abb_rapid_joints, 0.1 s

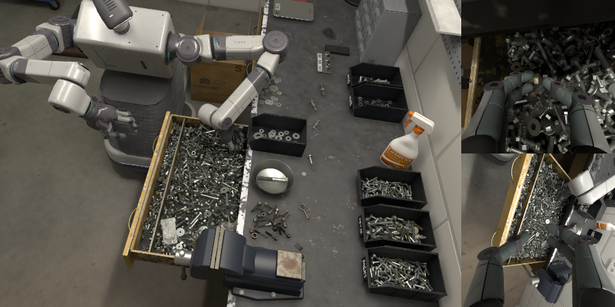R joints 133 9 -74 75 126 -86 -44, 627 146 346, -27 51 -82, -38 72 57, 27, tips 0 -23 145, 12 21 146, -12 22 146. L joints 79 105 -70 135 -118 98 29, 363 512 27, -14 54 -83, 98 -5 -20, 13, tips 0 16 145, 12 -15 146, -12 -15 146. Torso joints 38. Camera 1351 498 1297, -59 -1 -81, -12 99 8
T_ROB_R: MoveAbsJ [133.0,8.5,-74.1,74.7,126.5,-86.3,-43.6], vmax, fine, tool0;
T_ROB_R: g_MoveTo 26.9;
T_ROB_R: Set_thumb [0.0,-22.8,145.2];
T_ROB_R: Set_index [11.5,20.9,146.2];
T_ROB_R: Set_middle [-11.5,21.5,146.3];
T_ROB_L: MoveAbsJ [79.3,105.1,-70.0,135.3,-118.2,97.6,29.0], vmax, fine, tool0;
T_ROB_L: g_MoveTo 13.4;
T_ROB_L: Set_thumb [0.0,15.8,145.5];
T_ROB_L: Set_index [11.5,-14.6,146.4];
T_ROB_L: Set_middle [-11.5,-14.9,146.3];
Set_torso [37.6];

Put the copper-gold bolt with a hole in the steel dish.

T_ROB_R: g_MoveTo 27.0;
T_ROB_R: Set_thumb [0.0,-22.8,145.0];
T_ROB_R: Set_index [11.5,21.2,146.3];
T_ROB_R: Set_middle [-11.5,21.0,146.3];
T_ROB_L: MoveAbsJ [79.3,105.0,-70.0,135.2,-118.3,97.6,29.0], vmax, fine, tool0;
T_ROB_L: g_MoveTo 12.4;
T_ROB_L: Set_thumb [0.0,14.8,145.5];
T_ROB_L: Set_index [11.5,-12.6,146.4];
T_ROB_L: Set_middle [-11.5,-12.9,146.3];
